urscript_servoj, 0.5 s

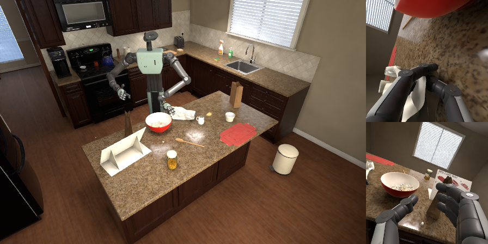R joints -2 51 -8 117 -20 2 116, 595 -204 1210, 76 64 -10, 62 -67 42, 36, tips 0 -27 145, 23 26 146, 0 26 147, -23 26 147. L joints 54 39 -102 101 -7 -94 151, 564 253 970, 68 52 -51, -16 -58 -80, 0, tips 0 -4 141, 23 11 141, 0 -17 152, -23 -21 145. Torso joints 927. Base. Camera 2543 367 2303, -81 1 -59, 1 100 0
servoj([-0.0404, 0.8979, -0.1446, 2.0495, -0.3445, 0.0265, 2.0220]) # right
rq_move(183) # right
set_thumb([0.000, -0.027, 0.145]) # right
set_index([0.023, 0.026, 0.146]) # right
set_middle([0.000, 0.026, 0.147]) # right
set_ring([-0.023, 0.026, 0.147]) # right
servoj([0.9417, 0.6739, -1.7746, 1.7692, -0.1241, -1.6475, 2.6383]) # left
rq_move(255) # left
set_thumb([0.000, -0.004, 0.141]) # left
set_index([0.023, 0.011, 0.141]) # left
set_middle([0.000, -0.017, 0.152]) # left
set_ring([-0.023, -0.021, 0.145]) # left
set_torso([0.927])
set_base([0.000, 0.000, 0.0000])

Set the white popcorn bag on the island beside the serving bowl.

servoj([-0.0396, 0.8982, -0.1449, 2.0492, -0.3454, 0.0259, 2.0224]) # right
set_middle([0.000, 0.026, 0.146]) # right
servoj([0.9379, 0.6604, -1.7794, 1.7766, -0.1132, -1.6682, 2.6355]) # left
set_thumb([0.000, -0.017, 0.132]) # left
set_middle([0.000, 0.012, 0.140]) # left
set_ring([-0.023, -0.021, 0.144]) # left
set_base([0.000, 0.000, -0.0004])
